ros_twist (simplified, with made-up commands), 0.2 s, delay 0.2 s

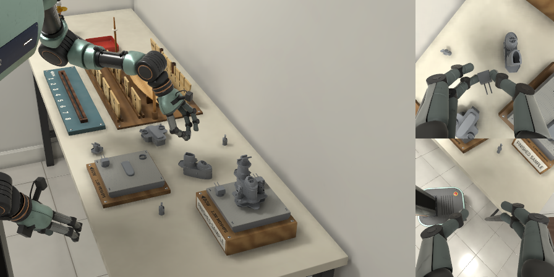R 300 -201 139, 25 55 -79, 97 -11 23, 57, tips 0 -38 145, 12 37 147, -12 37 147. L 437 364 100, 44 4 -90, -22 -96 -16, 21, tips 0 17 146, 12 -27 146, -12 -16 147. Base. Camera 880 -1172 1041, -21 83 -52, 97 25 1

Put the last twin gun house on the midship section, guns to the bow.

right_twist: {linear: {x: 0.000, y: 0.000, z: 0.000}, angular: {x: 0.00, y: 0.00, z: 0.00}}
right_gripper: {position: 0.057}
right_thumb: {thumb_x: 0.000, thumb_y: 0.000, thumb_z: 0.000}
right_index: {index_x: 0.000, index_y: 0.000, index_z: 0.000}
right_middle: {middle_x: 0.000, middle_y: 0.000, middle_z: 0.000}
left_twist: {linear: {x: -0.083, y: -0.053, z: 0.008}, angular: {x: 0.01, y: 0.00, z: -0.72}}
left_gripper: {position: 0.006}
left_thumb: {thumb_x: 0.000, thumb_y: 0.000, thumb_z: 0.000}
left_index: {index_x: 0.000, index_y: 0.000, index_z: 0.000}
left_middle: {middle_x: 0.000, middle_y: 0.000, middle_z: 0.000}
cmd_vel: {linear: {x: 0.000, y: 0.000}, angular: {z: 0.00}}
